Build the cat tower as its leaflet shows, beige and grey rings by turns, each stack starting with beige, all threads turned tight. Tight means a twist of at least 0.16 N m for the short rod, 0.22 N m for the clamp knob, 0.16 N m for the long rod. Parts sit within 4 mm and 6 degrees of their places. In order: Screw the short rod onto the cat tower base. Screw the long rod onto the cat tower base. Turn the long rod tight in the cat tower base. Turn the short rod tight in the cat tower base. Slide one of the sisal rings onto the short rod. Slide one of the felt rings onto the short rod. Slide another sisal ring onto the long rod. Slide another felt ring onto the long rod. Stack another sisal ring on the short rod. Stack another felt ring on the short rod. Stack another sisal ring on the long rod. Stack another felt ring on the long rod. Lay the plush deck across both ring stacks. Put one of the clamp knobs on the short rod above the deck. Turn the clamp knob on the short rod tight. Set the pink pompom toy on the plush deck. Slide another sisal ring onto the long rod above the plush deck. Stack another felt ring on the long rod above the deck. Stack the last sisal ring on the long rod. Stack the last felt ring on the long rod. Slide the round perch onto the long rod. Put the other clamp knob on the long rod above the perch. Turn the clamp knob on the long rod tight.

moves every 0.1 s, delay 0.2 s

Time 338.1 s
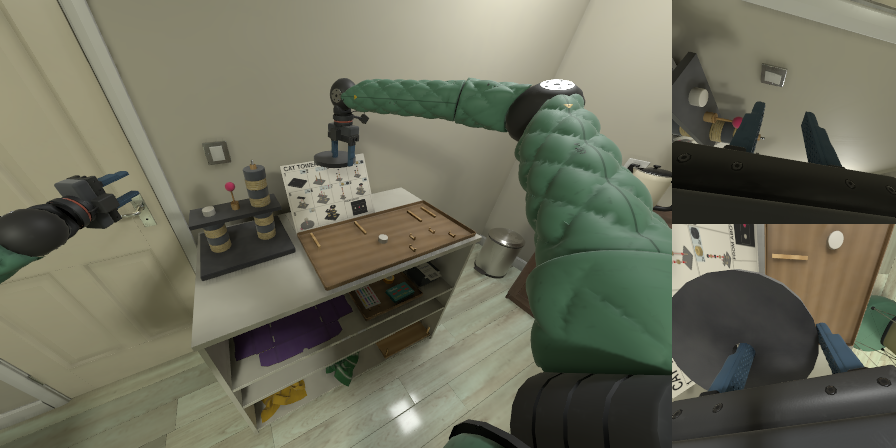C535 R505568454500600500566500425072e607516374 L369560390506500600500400500044e312583220 E478534

R452475487500496501500e455488510 L552498524
R452477486500496500500e453488508 L550498523
R450479485500496500500e451491508 L551498523
R449482485501496501500e450495508 L551498523
R448487486501496501500e449497507 L551497523e526511554
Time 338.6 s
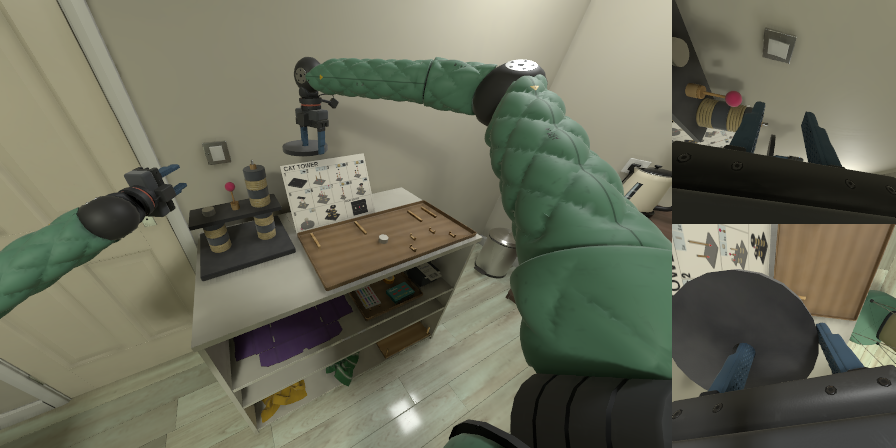C535 R477555446501600499572499431072e584507378 L397560404506500600500400500044e322594251 E478534

R448494485500496500500e447500507 L550498523
R448502485500496500500 L547498521
R449508486501496501500 L540498518
R453512486501496501500 L530498513
R461511488 L520498507
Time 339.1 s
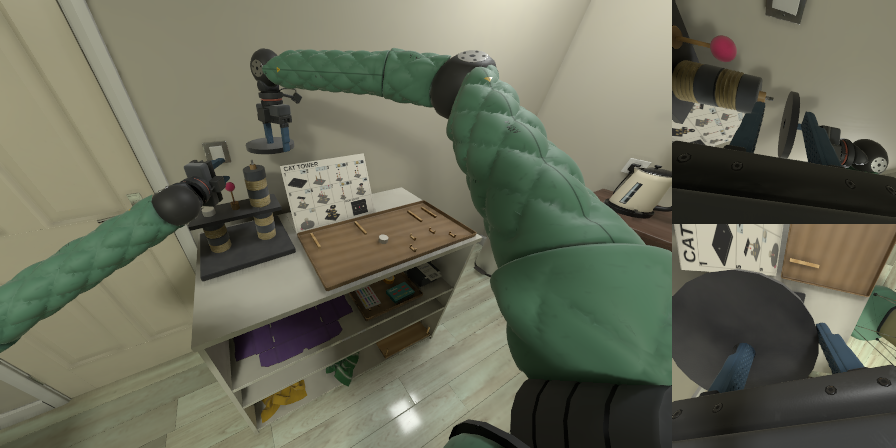C535 R448555439500600500577499436072e561505380 L422560416506500600500400500044e335599275 E478534

R476511492500499501500 L510498502
R491510495500499501500
R500506498
R502501499 L502499499
hold
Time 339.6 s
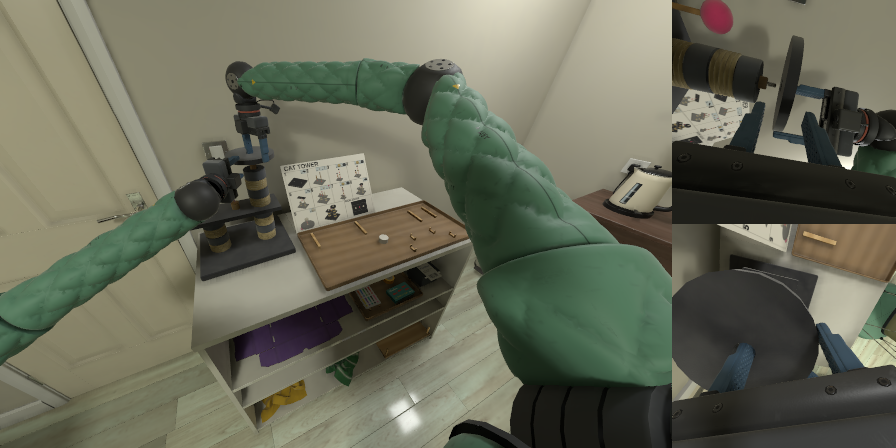C535 R437561436500600500579500439072e553508381 L427560418506500600500400500044e339600280 E478534

hold
hold
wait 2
R503498499 L501498500
hold
L502499500
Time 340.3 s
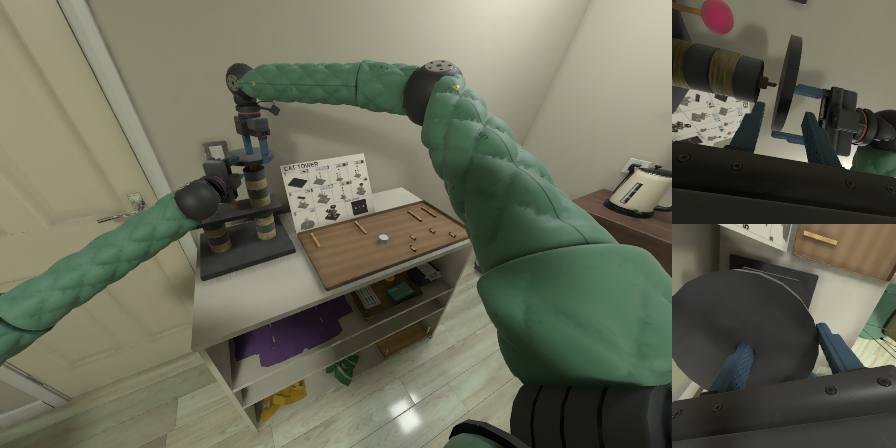C535 R437561436500600500579500439072e553508381 L427560418506500600500400500044e339600280 E478534

hold
hold
L501498505
L501498513
L503499521
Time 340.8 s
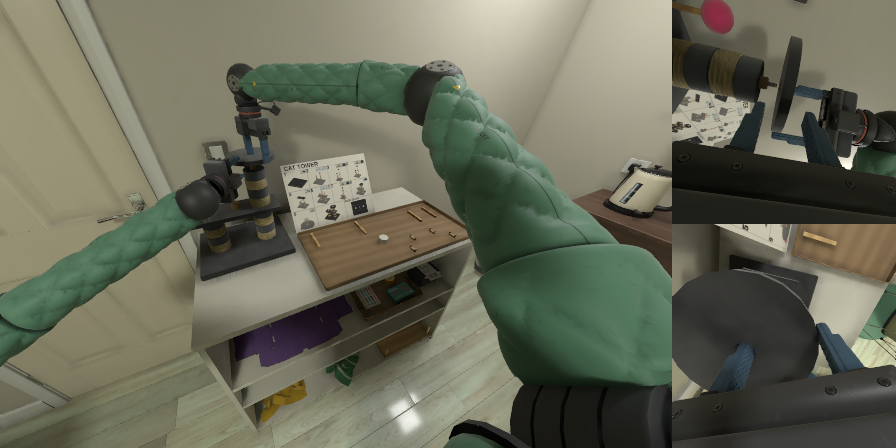C535 R437561436500600500579500439072e553508381 L427560419506500600500400500044e339600281 E478534

L503499525
L502499521
L502498513
L502497505
hold
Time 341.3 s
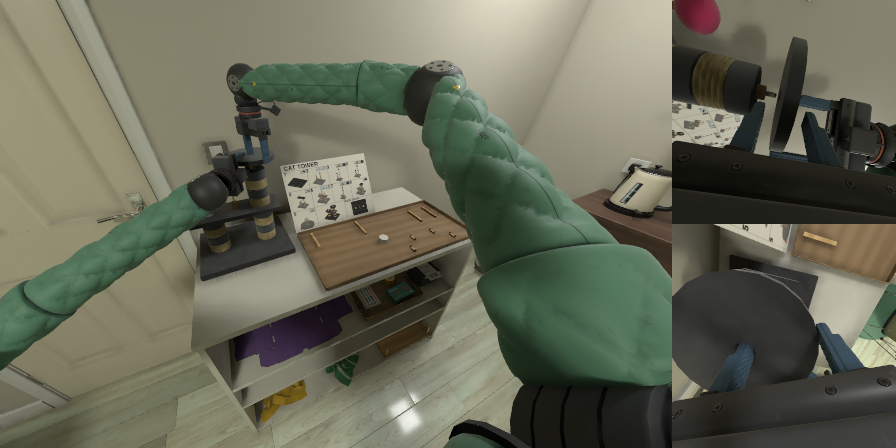C535 R437562436500600500579500439072e553508380 L428561430506500600500400500044e343599286 E478534

hold
L500499499500500500460
L500499499500500500460
L501499499500500500460
L501498499500500500473
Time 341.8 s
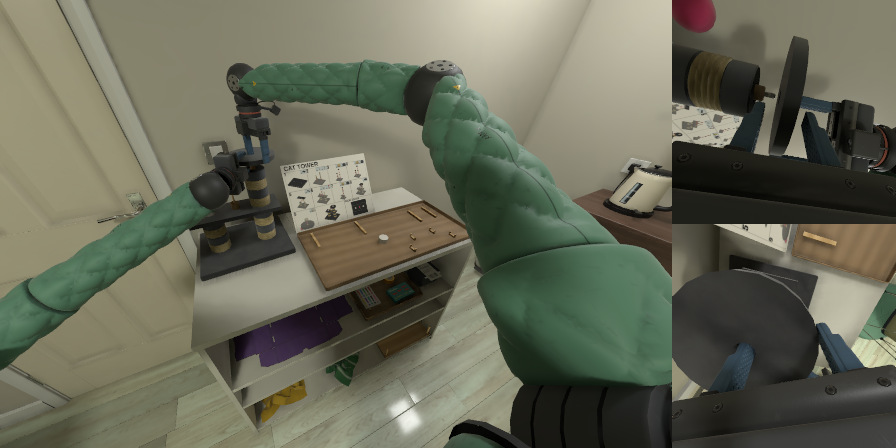C535 R437561436500600500579500439072e553508381 L428560430506500600500400500027e344599287 E478534

hold
hold
R501498498500500500510
R501498499500500500506
hold
hold
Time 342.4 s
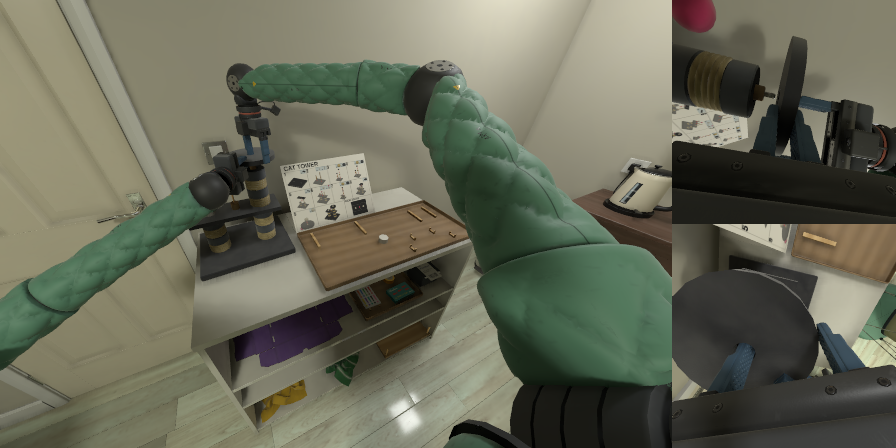C535 R437562436500600500579500439082e553508381 L428561430506500600500400500015e344599287 E478534

R501498498
R501494498
R501489499
R501484499
R501481499 L501498499
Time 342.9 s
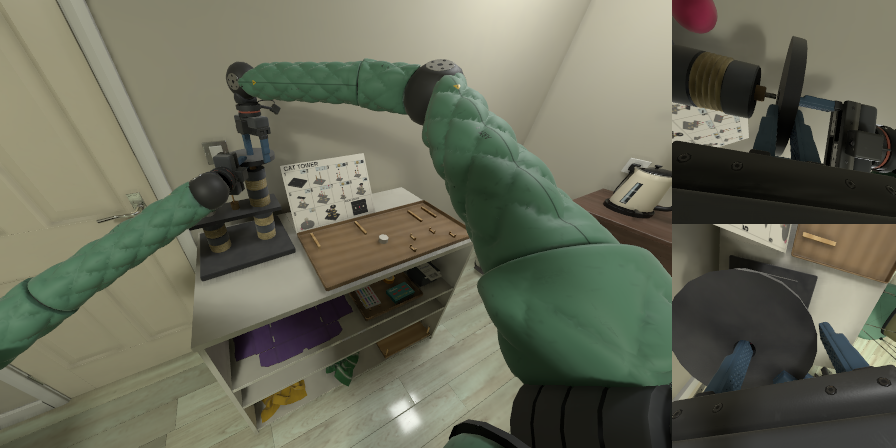C535 R438560436500600500579500439078e553507380 L428560430506501600500400501015e344599287 E478534

R501477498 L501501499
R501475498 L501504499
R501477499 L501506499
R501484499 L501504499
L501502499
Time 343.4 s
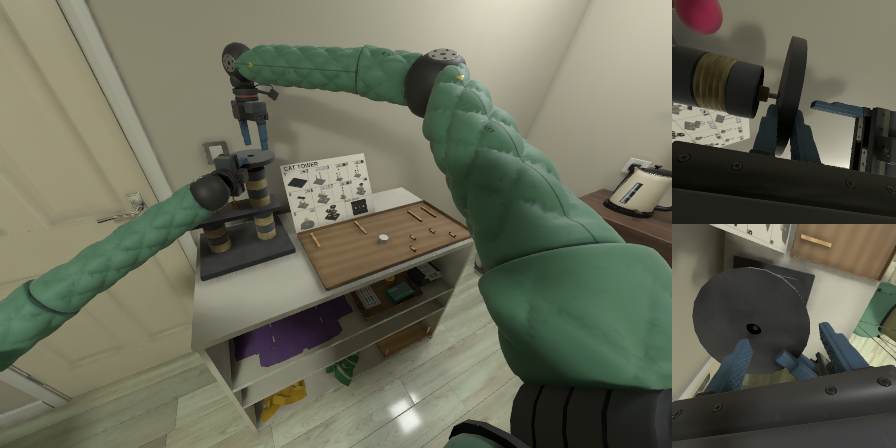C535 R438549436500600500579500439078e552503379 L428562430506500600500400500015e344600287 E478534

R500497499 L501500499
hold
hold
hold
L501499498
L500501498
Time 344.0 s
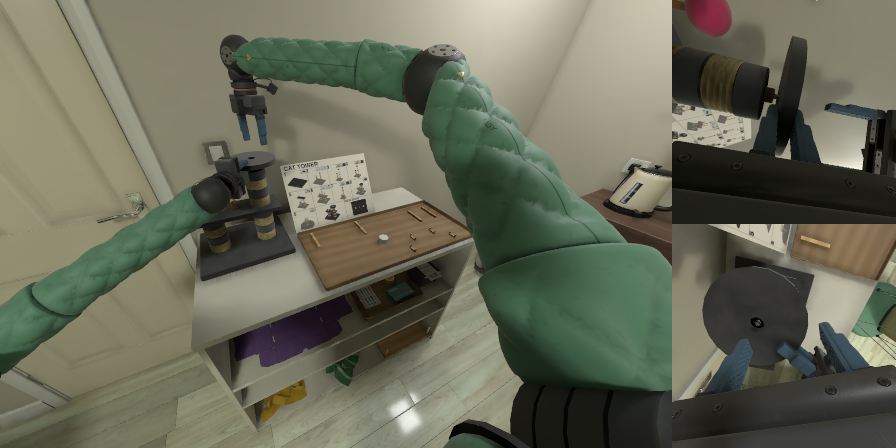C535 R437547436500600500579500439078e551502378 L428564430506501600500400501015e344601286 E478534

L500504498
L501507499
L501509499
L501508499e503506500
L501504499
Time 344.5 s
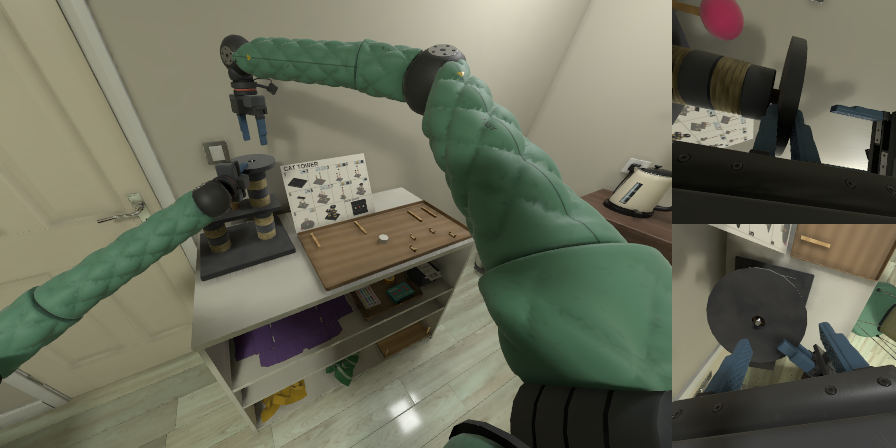C535 R437547436500600500579500439078e551502378 L428567430506501600500400501015e344604285 E478534

hold
hold
R508503499500496500484 L501498499500500500517
R517508499500490500500 L501498497
R531515500500482500500e520513505 L501499490
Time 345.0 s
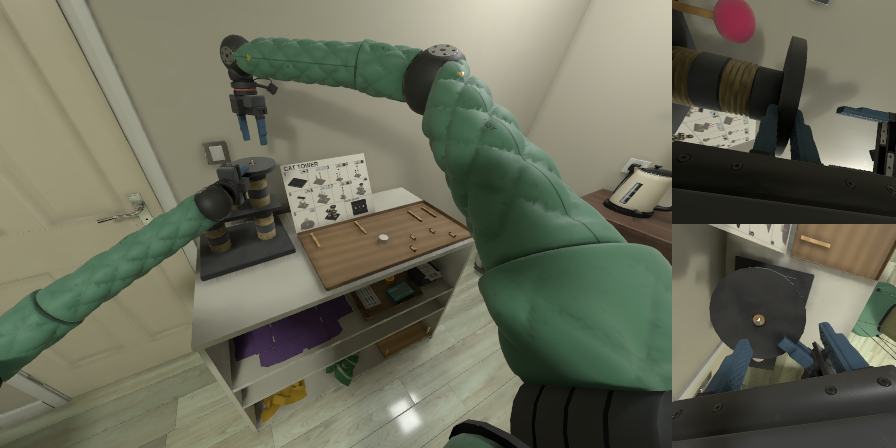C535 R438547436500600500579500439078e551502378 L428569430506500600500400500015e344604285 E478534

R542520500500476500500 L501499480500500500512
R548523500500472500500 L500498465
R548524500500471500500 L499497452
R549525500500470500500 L497498443
R548525500500470500500 L497498442e481501466
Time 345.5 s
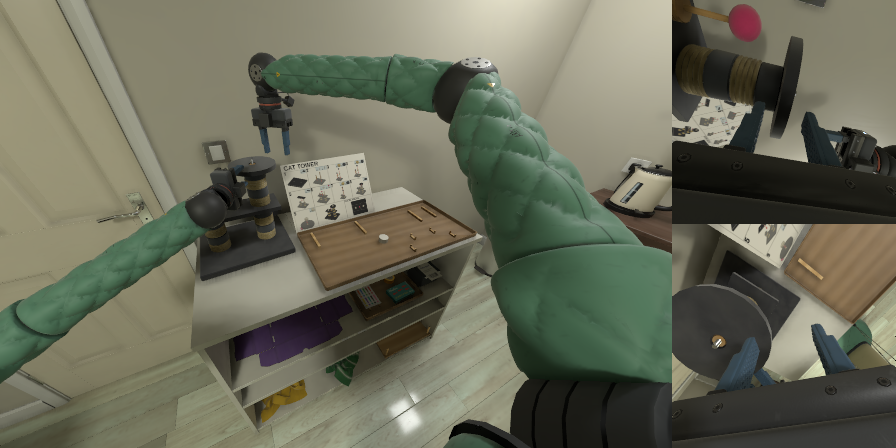C535 R456557436500600500597500475062e568507380 L427568419506500600500400500044e341605280 E478534

R548526500500470500500 L497499445
R548526501500470500500 L497498451
R548528501499470500500 L498499464
R547527501499470500500e531521496 L500498478
R546530500500469500500 L500499489
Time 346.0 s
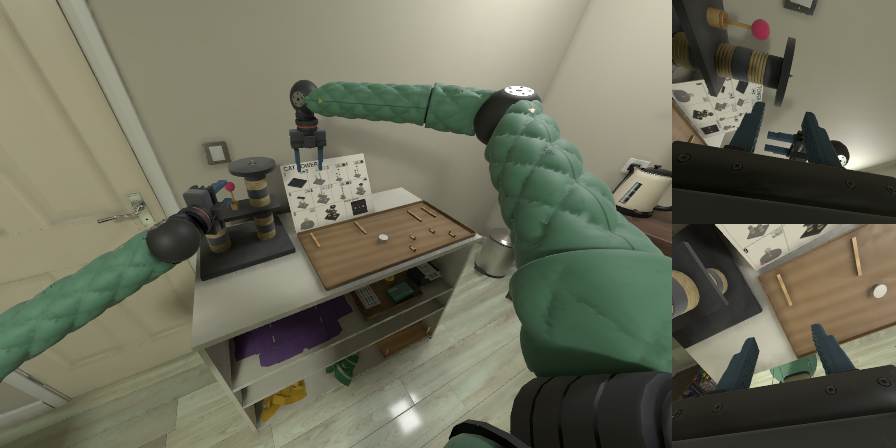C535 R482572438500600501596500529062e593518380 L425568392506500600500400500044e330606262 E478534

R544531500500470500500
R543534500500470499500
R541534500500470500500
R540535499500470500500e524521492
R540535499500470500500e523519491
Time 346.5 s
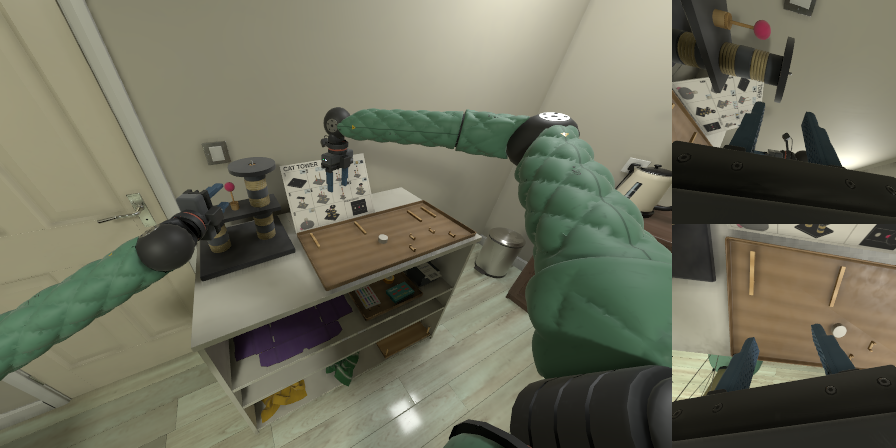C535 R505590438500600500565500576062e613530375 L425568388506500600500400500044e328606258 E478534

R538534499500470500500
R540536499500470500500
R539536499500471500500
R540536500500470500500
R539536500501470500500e515515491
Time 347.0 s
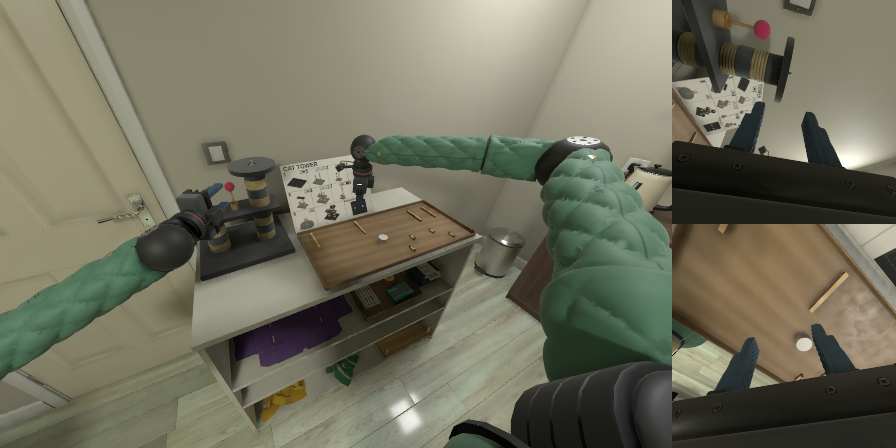C535 R526609439500600500515500599062e629540367 L425568388506500600500400500044e328606258 E478534

R538535499501471500500
R535532499500473500500
R531528499500476500500
R522520499500482500500
R514512499500489499500
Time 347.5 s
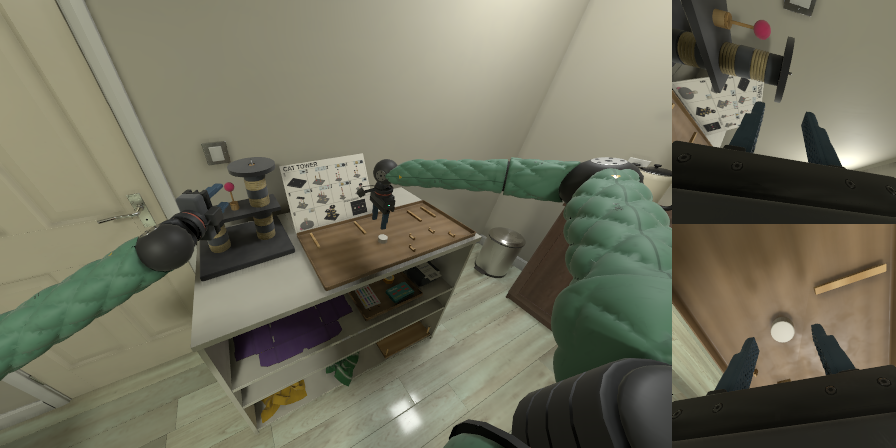C535 R548630439499600500459500591062e643550358 L424568388506500600500400500044e328606258 E478534

R506504499500495499500
hold
hold
R500498499501500500500
hold
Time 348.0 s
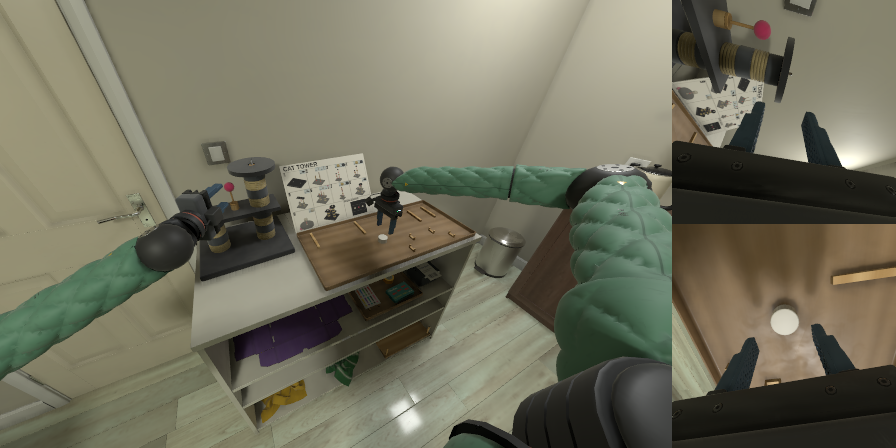C535 R552634439500600500450500586062e645551357 L424568388506500600500400500044e328606258 E478534

hold
hold
hold
R498498498 L499499498
R497497498 L498499498
hold
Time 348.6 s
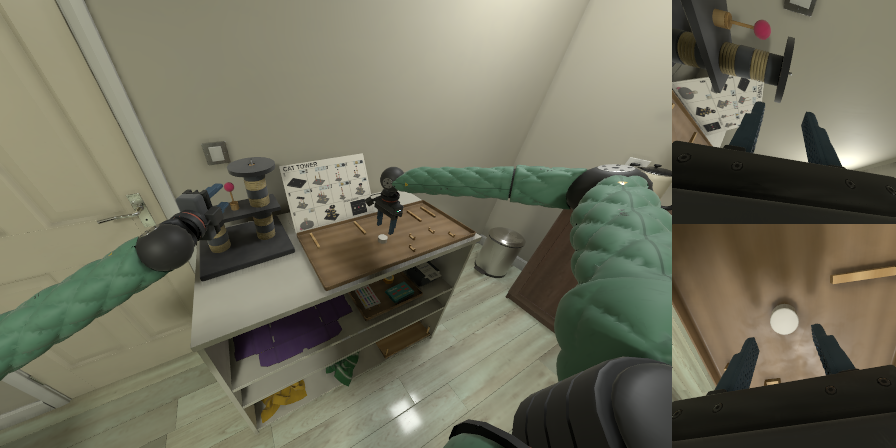C535 R552634439500600500450500586062e645551357 L424568388506500600500400500044e328606258 E478534

R499498499
hold
hold
R499506499
R499514499
R499523499
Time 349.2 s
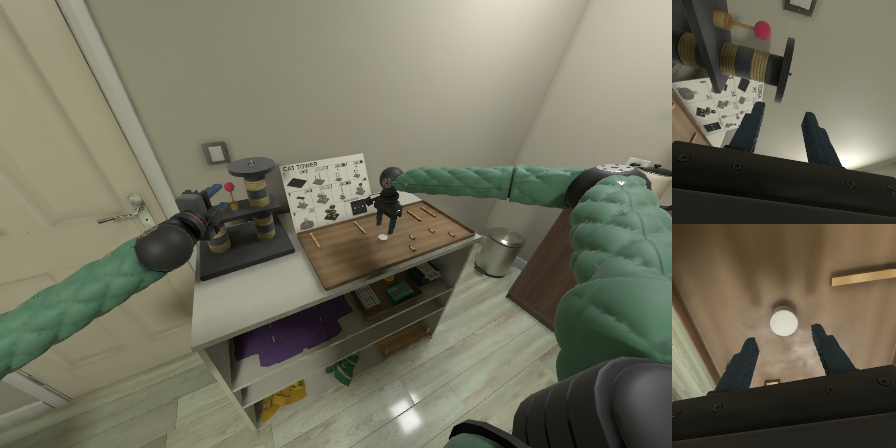C535 R551634439500600500450500586062e645551357 L424568388506500600500400500044e328606258 E478534

R499527499e489507509
R499523498
R499514498
R500507498
hold
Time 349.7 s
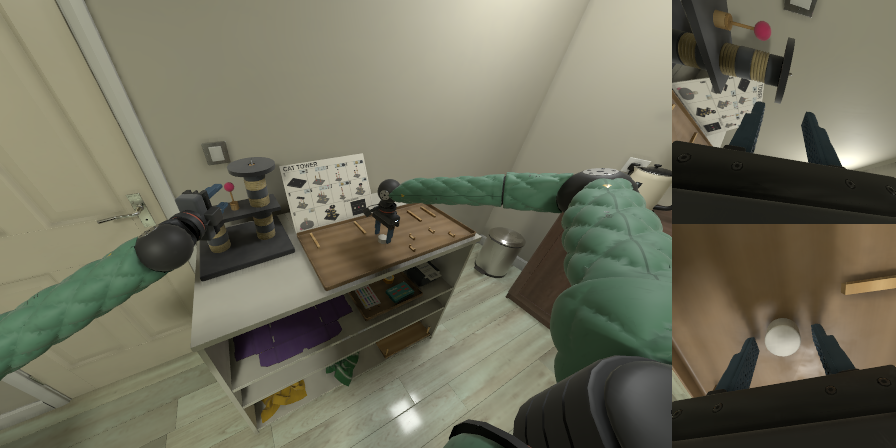C535 R551647439500600500450500586062e642554358 L424568388506501600500400501044e328606257 E478534

hold
R499498499500500500460
R499498499500500500460
R500498499500500500460
R500498498500500500460
R500498498500500500490
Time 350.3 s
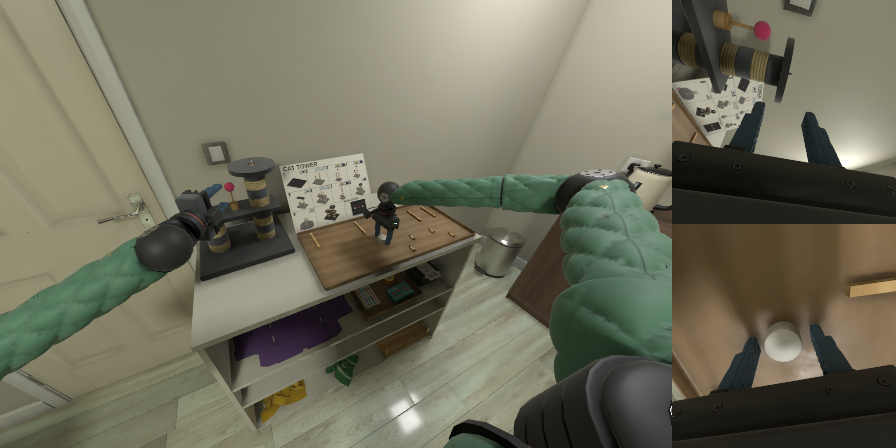C535 R551648439500600500450500586039e642555359 L424568388506500600500400500044e328606258 E478534

R500498499500500500490
R500498499500500500490
R499498499
hold
hold
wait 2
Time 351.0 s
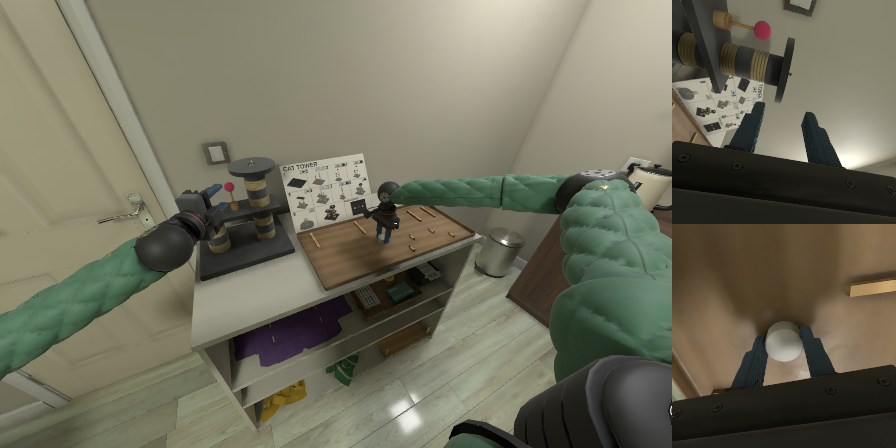C535 R551648439500600500450500586039e642555359 L424568388506500600500400500044e328606258 E478534

hold
R500489499
R499478499
R497462498500499500500
R494450498500497500500
R485446499500493500500e489483508
R474448500500488500500
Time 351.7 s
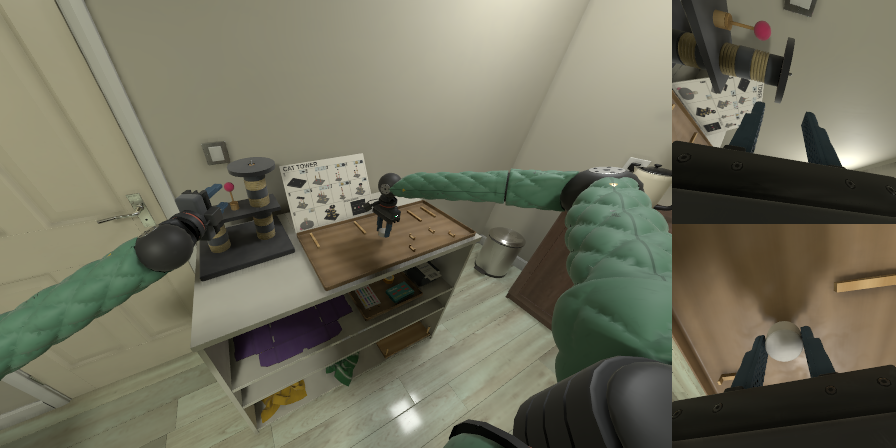C535 R550637439500600500449500586039e643553358 L424568388506500600500400500044e328606257 E478534

R465452501500484499500
R460457502500482499500
R458459501500481500500
R458458501500480500500
R459458500500480500500e465483521
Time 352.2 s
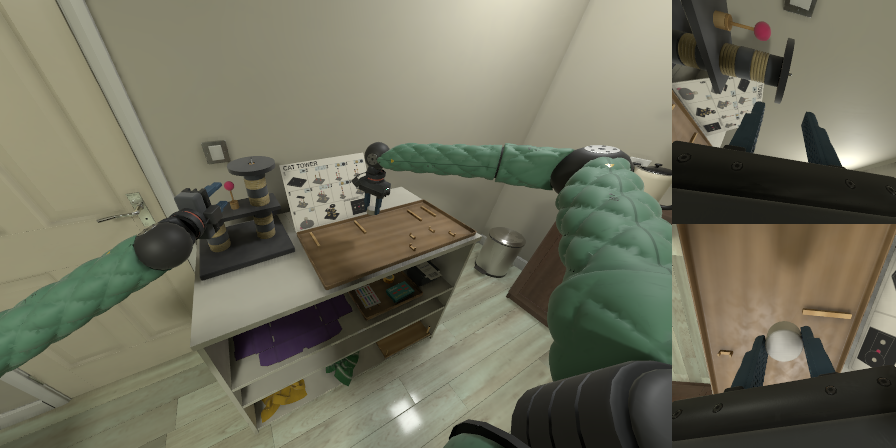C535 R532609441500600500426500567039e634542364 L424567388506501600500400501044e328605258 E478534

R457459500500480500500e462482521
R457459501500480500500e461484520
R457461501500480500500e460487519 L499500498
R456462501500480500500e458486518
R454463501500480500500e454485518
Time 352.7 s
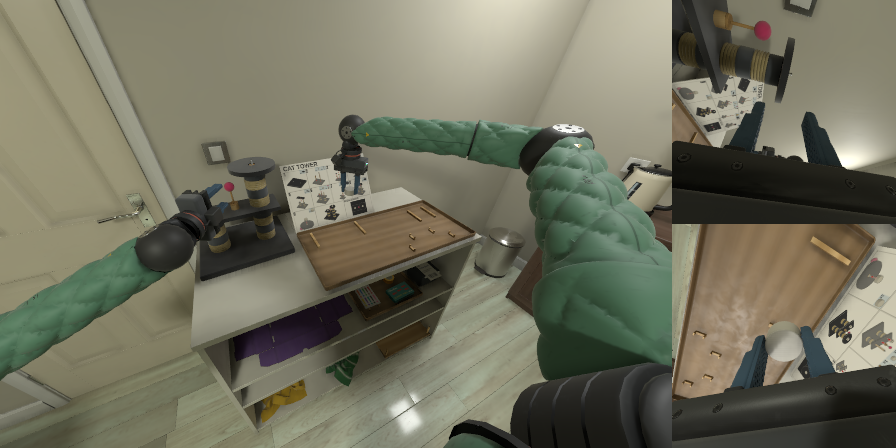C535 R510589442500600500407500536039e618533373 L424568388506500600500400500044e328606258 E478534

R454466501500480500500
R453468500500480500500
R452470500501480500500
R451472501501480500500
R450475501500481501500e445491512
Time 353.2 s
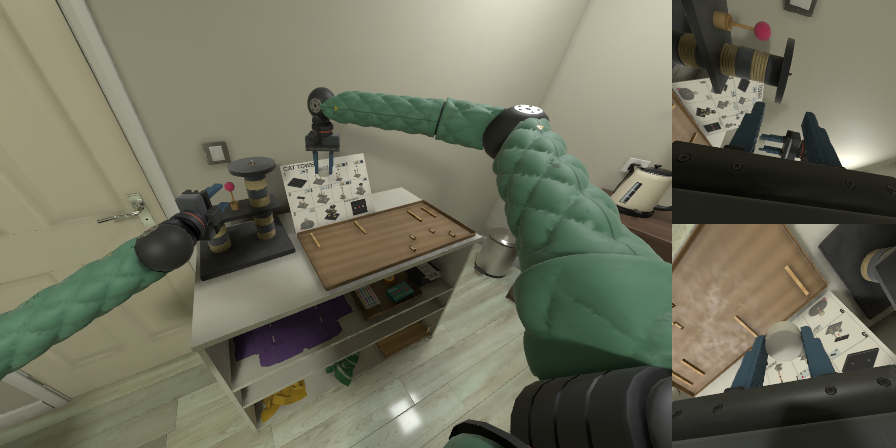C535 R486572443500600500400500499039e596525380 L424568388506500600500400500044e328606258 E478534

R449478501500481501500
R448481501501480500500
R446484501501480500500
R444486502501480500500
R445488502501480500500
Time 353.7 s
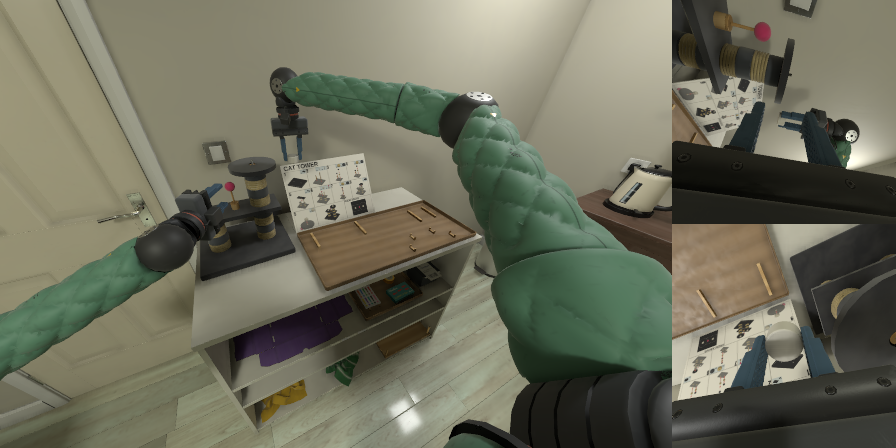C535 R458562444500600499407500463039e570521385 L425568388506500600500400500044e328606257 E478534

R444489501500480500500e429500499
R447490501500481501500e431501496
R453493501501483501500
R463499501501486501500
R479505501501492500500
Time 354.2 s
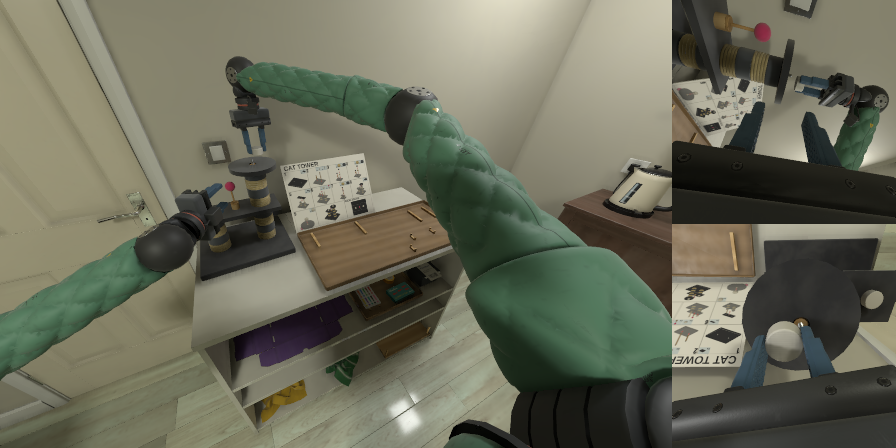C535 R429557446500600499426499433039e540519383 L425568388506500600500400500044e329605258 E478534

R495510500
R502507500
R503502499500500501500
hold
hold
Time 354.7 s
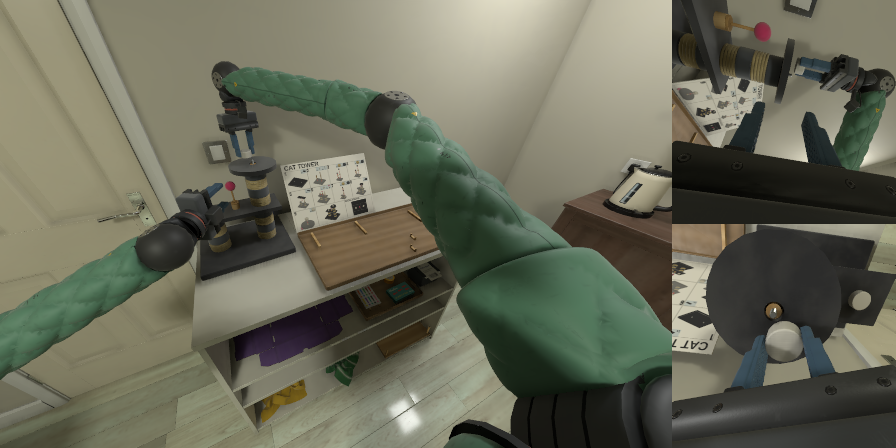C535 R423560446500600500431500428039e534521383 L425568388506500600500400500044e329605258 E478534

R501498499
hold
hold
hold
R503499499
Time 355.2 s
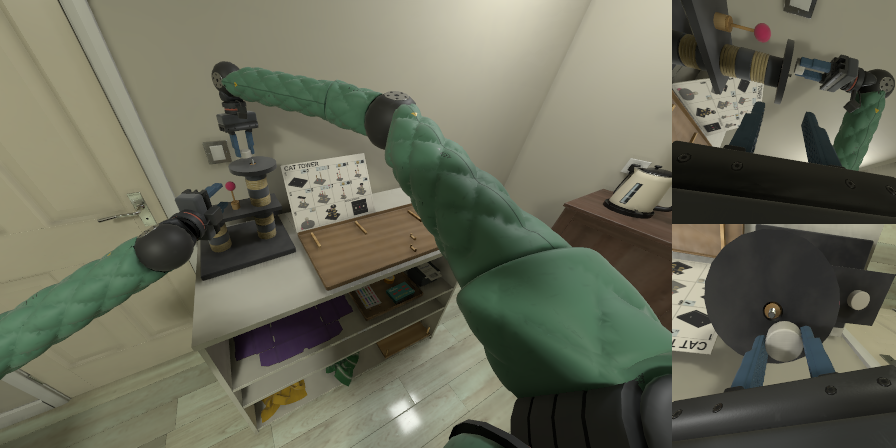C535 R423560446500600500431500428039e534521383 L425568388506500600500400500044e329605258 E478534

R504499499
R505499499
hold
hold
hold
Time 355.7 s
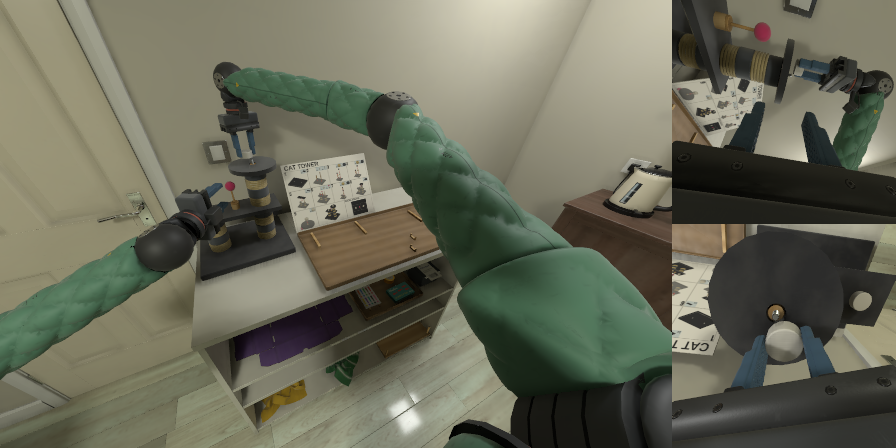C535 R424560446500600500431500428039e535521383 L425568388506500600500400500044e329605258 E478534

R507498496
R512498493
R515498492
R514499492
R509501494
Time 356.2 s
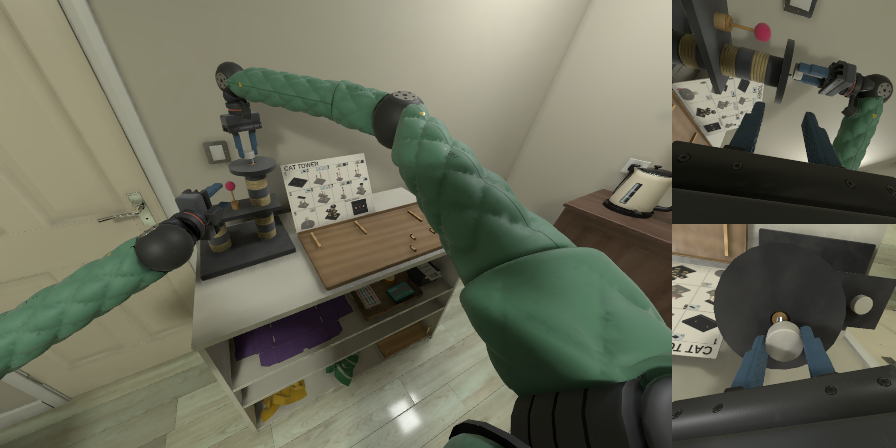C535 R428560444500600500431500428039e540521384 L425568388506500600500400500044e329605258 E478534

R503503497
R501505499
R501506500
R502506500
R503505499
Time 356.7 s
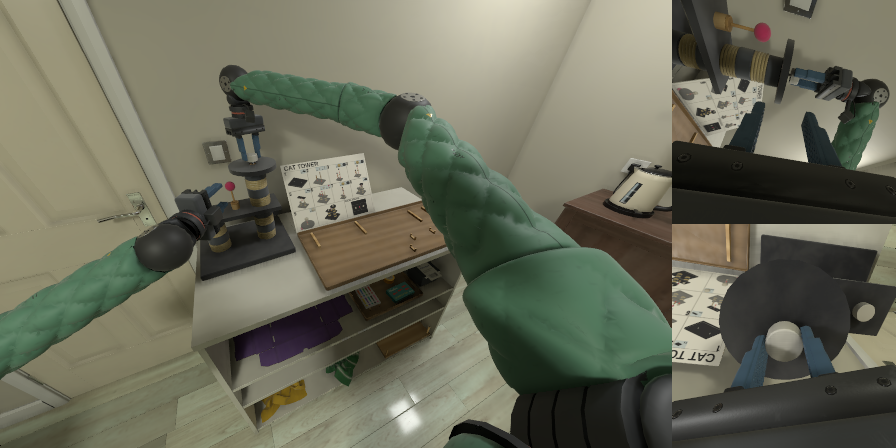C535 R429563443500600500431500428039e543522385 L425568388506500600500400500044e329605257 E478534

R503503499
hold
hold
R502502500500522500500
R502502500500545500500e489500499
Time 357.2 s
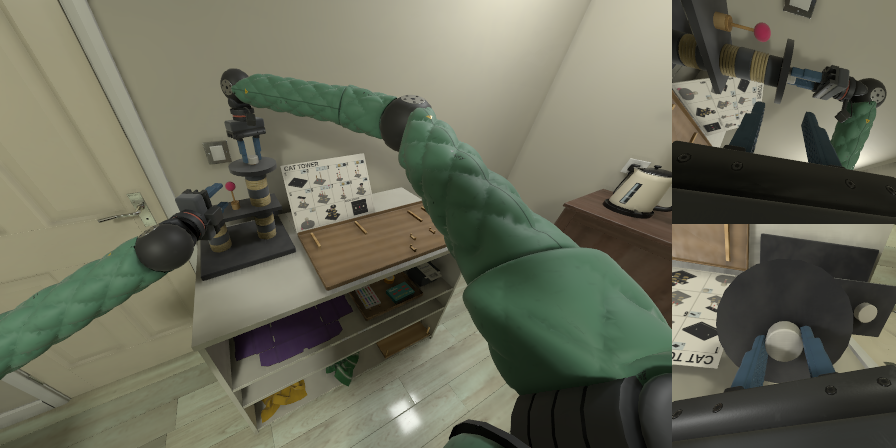C535 R430564443500600500431500428039e543523385 L425568388506500600500400500044e329605258 E478534

R502502500500554500500
R503502500500556500500
R503502500500556500500
R503501500500556500500
R503501500500556500500e490498498
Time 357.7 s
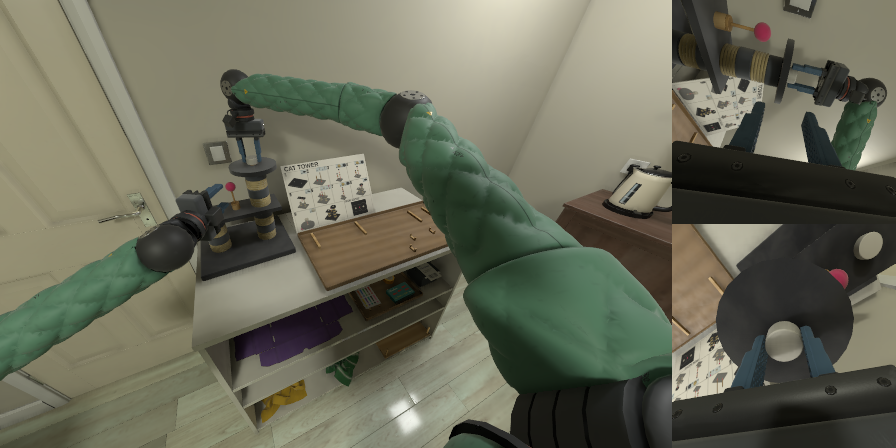C535 R429564443500600500400500501039e543521385 L425568388506500600500400500044e329606258 E478534

R503501500500555500500
R504501500500556500500
R504501500500555500500
R504501500500555500500e488497498
R504501499500556500500
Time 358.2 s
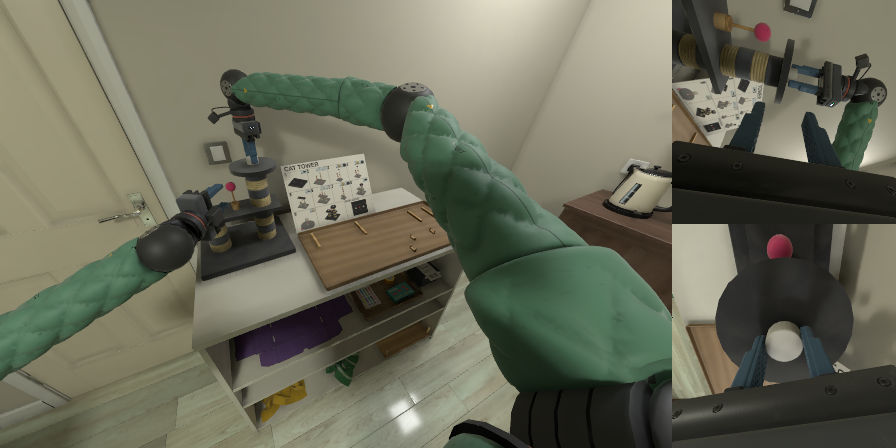C535 R429565443500600500448500585039e543517384 L425569388506500600500400500044e329606258 E478534

R504501499500556500500
R504501499500556499500
R504501499500557499500
R504501499500555499500e488497496
R504500499500555499500e486496496
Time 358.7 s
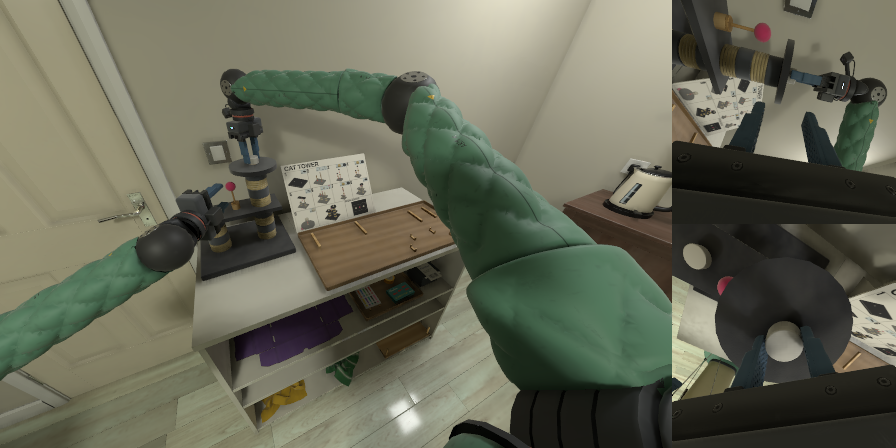C535 R429564443500600500555500584039e542512382 L425568388506500600500400500044e329606258 E478534

R504500498500556499500e486497497
R504500498500555500500e486498498
R504500498499555500500e484498498
R504500498499555500500
R503500498500557499500
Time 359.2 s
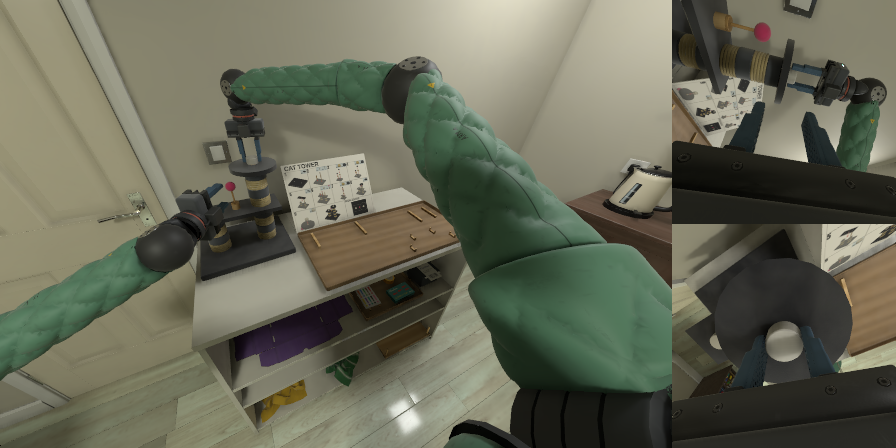C535 R429564443500600500600500498039e541505379 L425568388506500600500400500044e329606258 E478534

R503500498500556499500
R503500498500556500500
R503500498499556500500e483496496
R503500498500555500500
R502500498500555499500
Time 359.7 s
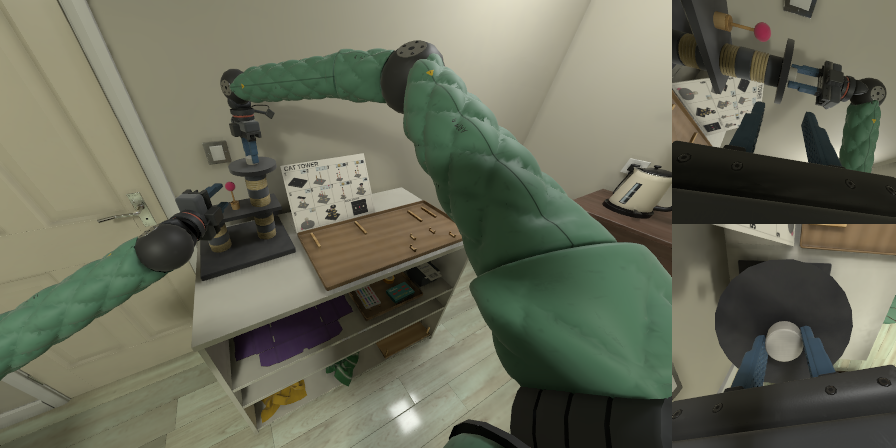C535 R430564443500600500559500419039e540501377 L425568388506500600500400500044e329606258 E478534

R502499499499553499500
R503499499500533500500
hold
hold
hold
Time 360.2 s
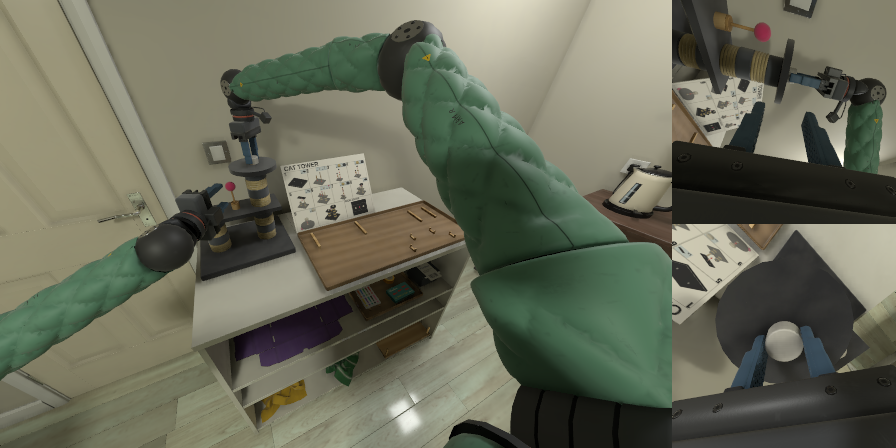C535 R430565443500600500483500401039e537495374 L425568388506500600500400500044e329606258 E478534

R502499499500500500510
hold
hold
hold
R501499499500496500500
R501499499500477500500
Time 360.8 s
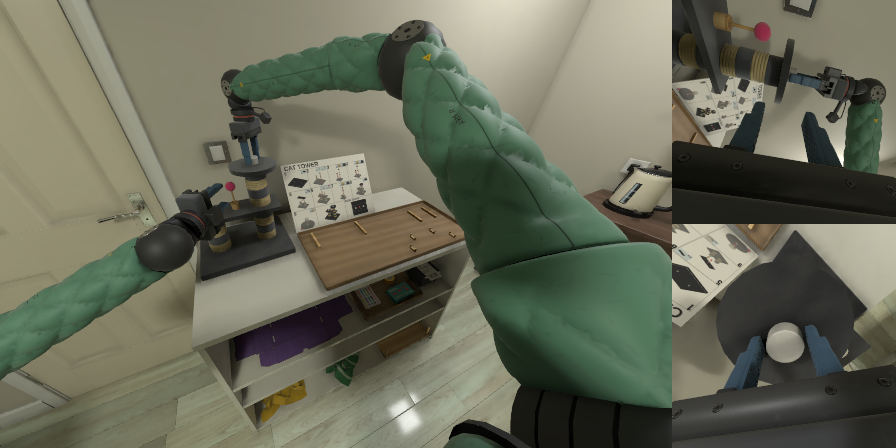C535 R430565443500600500483500401049e537495374 L425568388506500600500400500044e329606258 E478534

R502499499500456500500
R502499499500446500500
R502498499500444500500
R502498499500445500500e492519507
R502498499500443500500
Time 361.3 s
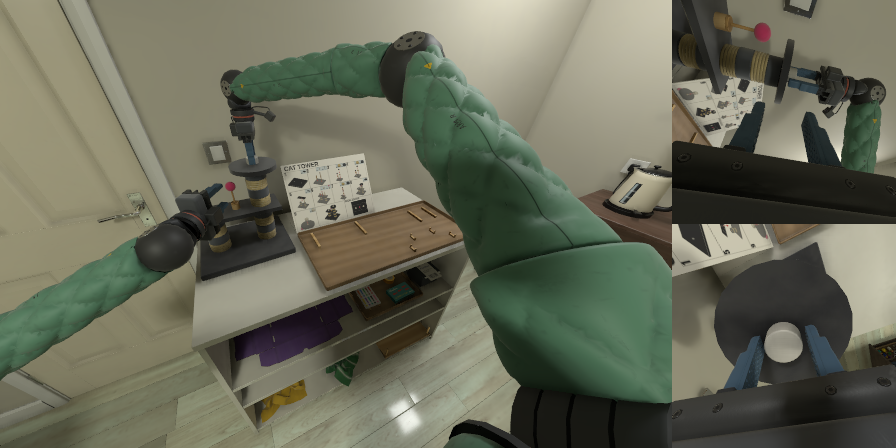C535 R430565443500600500544500410049e539500377 L425568388506500600500400500044e329606258 E478534

R501498499500443500500
R502500499500445500500
R502499499500444500500
R502498500500445501500e492517505
R502498499500444501500
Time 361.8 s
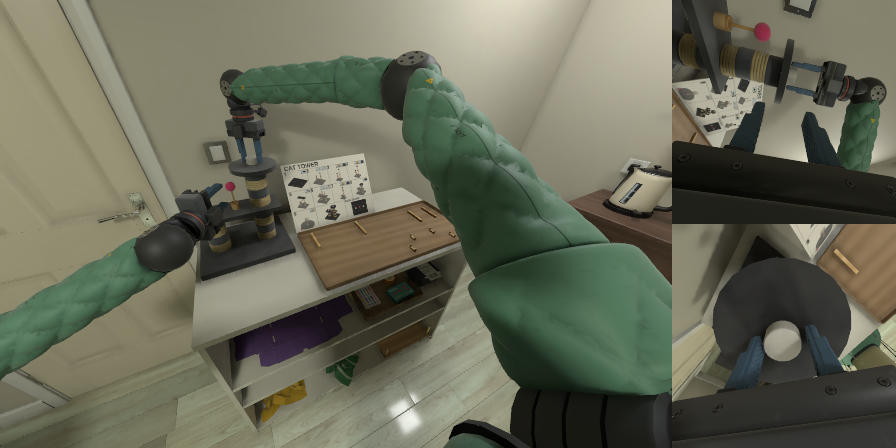C535 R430565443501600500599499483049e540505379 L425568388506500600500400500044e329606258 E478534

R502498499500443500500
R501499499500444500500
R501499499500445500500
R502499499500445500500e492514503
R502498499500444500500
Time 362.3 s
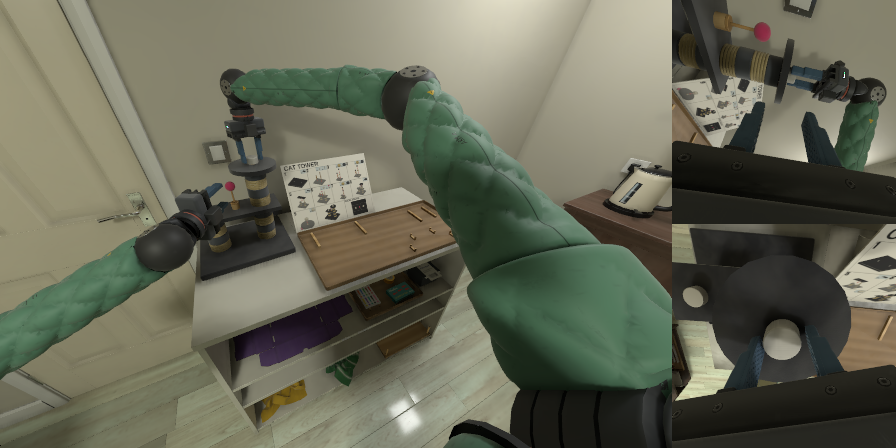C535 R430564443500600500557500582049e542512382 L425568388506500600500400500044e329605258 E478534

R502498499500443500500
R502499499500444501500
R502499499500444500500
R502499499500445500500e487512503
R501498499500444500500
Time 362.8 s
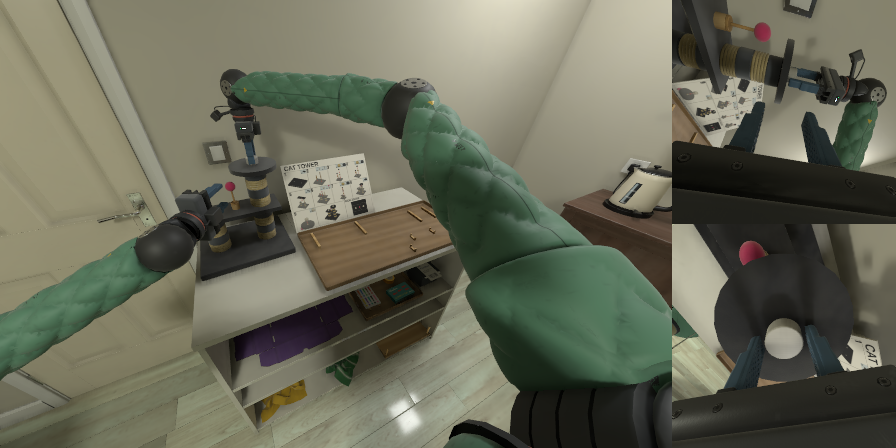C535 R430564443500600500458500591049e543517383 L425568388506500600500400500044e329606258 E478534

R501497499500444500500
R502499499500445500500
R502499499500444500500
R502499499500443500500e488512502
R501498499500443500500
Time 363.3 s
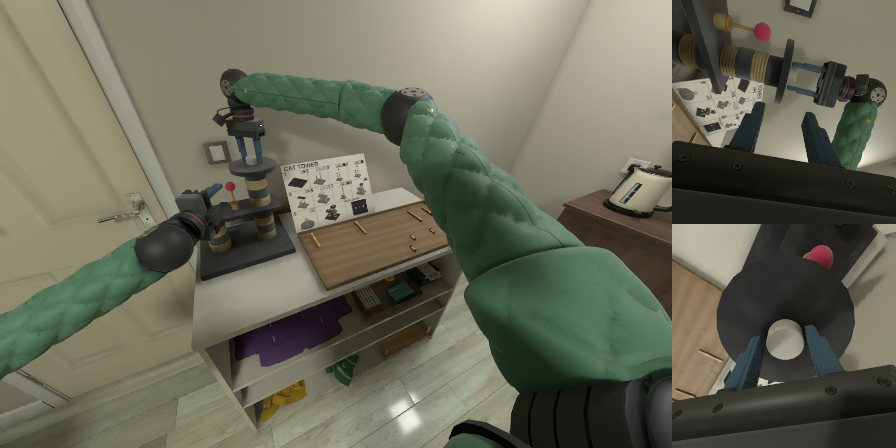C535 R430564443500600500401500511049e543521385 L425568388506500600500400500044e329606258 E478534

R502498499500444500500
R502499499500447500500
R502498499500467500500
R501499499500487500500
hold
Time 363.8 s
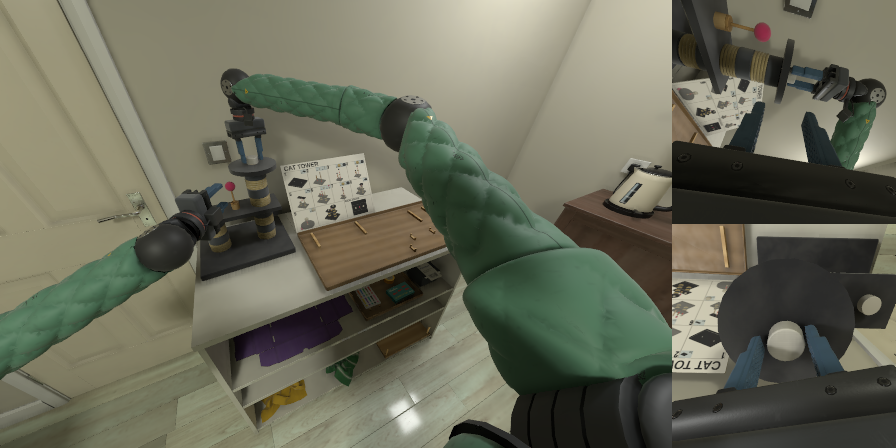C535 R430564443500600500431500428049e543523385 L425568388506500600500400500044e329606258 E478534

R501499499500500500460
R502498499500501500460
R502498499500501500460
R502498499500500500460
R502498499500500500490
